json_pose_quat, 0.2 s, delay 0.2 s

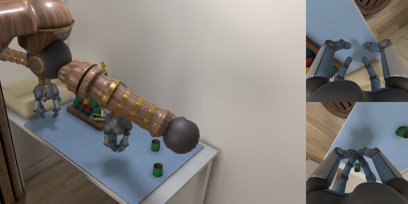R 375 -235 158, 0 0 -100, 99 -12 0, 9, tips 0 -14 178, 14 0 178, 0 14 178, -14 0 178. L 357 265 122, 0 0 -100, -99 -13 0, 56, tips 0 38 179, 38 0 179, 0 -38 179, -37 0 178. Base. Camera -380 -985 1021, 69 52 -50, 63 -77 7
{"right": {"position": [0.375, -0.235, 0.158], "rotation": [0.002, 0.747, 0.665, 0.000], "gripper": 0.009, "thumb": [0.000, -0.014, 0.178], "index": [0.014, 0.000, 0.178], "middle": [0.000, 0.014, 0.178], "ring": [-0.014, 0.000, 0.178]}, "left": {"position": [0.357, 0.265, 0.122], "rotation": [0.000, -0.751, 0.660, -0.002], "gripper": 0.056, "thumb": [0.000, 0.038, 0.179], "index": [0.038, 0.000, 0.179], "middle": [0.000, -0.038, 0.179], "ring": [-0.037, 0.000, 0.178]}, "base": [0.000, 0.000, 0.000]}

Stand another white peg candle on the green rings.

{"right": {"position": [0.411, -0.143, 0.178], "rotation": [0.002, 0.693, 0.721, 0.000], "gripper": 0.000, "thumb": [0.000, -0.011, 0.176], "index": [0.009, 0.000, 0.175], "middle": [0.000, 0.009, 0.175], "ring": [-0.008, 0.000, 0.175]}, "left": {"position": [0.358, 0.266, 0.122], "index": [0.037, 0.000, 0.178]}}
